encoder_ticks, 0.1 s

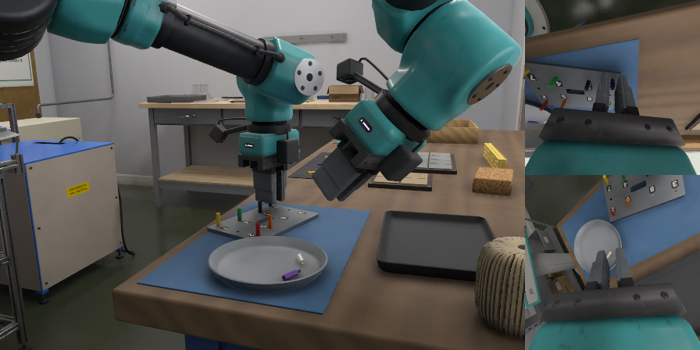R joints -7 51 70 26 66 95, 709 -92 95, -13 67 -73, 97 -6 -23, 14. L joints -14 70 46 -21 70 109, 827 93 28, 0 0 -100, 100 -5 0, 12. Camera 249 -349 224, 77 60 -22, 62 -79 -2
1973,2632,2850,2339,2799,3124,14,1891,2846,2574,1809,2845,3291,12

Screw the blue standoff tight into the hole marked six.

1973,2632,2850,2339,2799,3124,13,1891,2846,2573,1810,2846,3299,12
